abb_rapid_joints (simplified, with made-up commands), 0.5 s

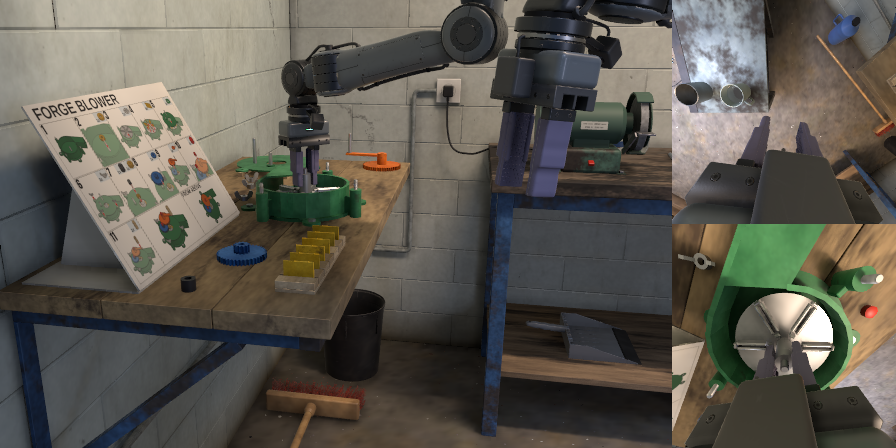R joints -1 -4 46 86 13 -82 18, 289 -506 913, 0 0 -100, -98 -22 0, 23. L joints -34 7 -7 134 11 -93 4, 260 243 1072, 12 1 -99, 9 -100 0, 39. Torso joints 702. Base. Camera 631 791 1217, -29 -91 -29, -95 30 0
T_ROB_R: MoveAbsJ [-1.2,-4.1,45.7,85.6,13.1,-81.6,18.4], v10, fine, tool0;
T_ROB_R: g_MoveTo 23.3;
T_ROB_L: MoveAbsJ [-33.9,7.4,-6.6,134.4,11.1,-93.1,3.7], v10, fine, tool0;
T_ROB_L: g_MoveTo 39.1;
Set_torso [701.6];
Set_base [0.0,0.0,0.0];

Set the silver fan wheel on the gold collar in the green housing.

T_ROB_R: MoveAbsJ [-0.7,-4.1,46.2,83.7,12.8,-79.9,18.3], v30, fine, tool0;
T_ROB_R: g_MoveTo 0.0;
Set_base [-0.1,-0.1,0.0];
